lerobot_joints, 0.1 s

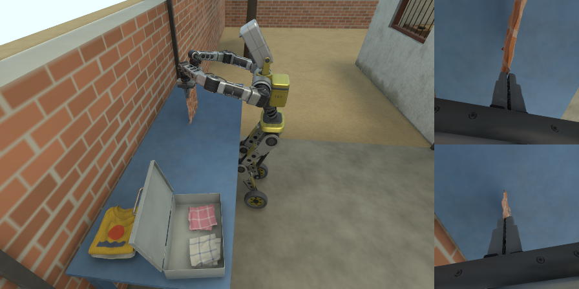R joints 98 20 -81 64 -88 104 135, 544 -121 273, 0 0 -100, -100 0 0, 2. L joints 110 17 -105 63 111 -91 -46, 544 101 273, 0 0 -100, -100 0 0, 2. Torso joints 396. Base. Camera 76 1432 1013, 15 -75 -65, -98 -18 -1
{"right_j1.pos": 97.8, "right_j2.pos": 20.0, "right_j3.pos": -80.6, "right_j4.pos": 64.3, "right_j5.pos": -88.4, "right_j6.pos": 104.0, "right_j7.pos": 135.2, "right_grip.pos": 2, "left_j1.pos": 110.5, "left_j2.pos": 16.6, "left_j3.pos": -104.6, "left_j4.pos": 63.0, "left_j5.pos": 111.4, "left_j6.pos": -91.4, "left_j7.pos": -46.1, "left_grip.pos": 2, "t1.pos": 395.6, "forward.pos": 0.0, "left.pos": 0.0, "turn_left.pos": 0.0}

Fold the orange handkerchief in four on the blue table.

{"right_j1.pos": 97.7, "right_j2.pos": 20.0, "right_j3.pos": -80.7, "right_j4.pos": 64.3, "right_j5.pos": -88.5, "right_j6.pos": 104.1, "right_j7.pos": 135.2, "right_grip.pos": 0, "left_j1.pos": 110.4, "left_j2.pos": 16.6, "left_j3.pos": -104.7, "left_j4.pos": 63.0, "left_j5.pos": 111.2, "left_j6.pos": -91.5, "left_j7.pos": -46.1, "left_grip.pos": 0, "t1.pos": 395.6, "forward.pos": -0.2, "left.pos": 0.0, "turn_left.pos": 0.0}
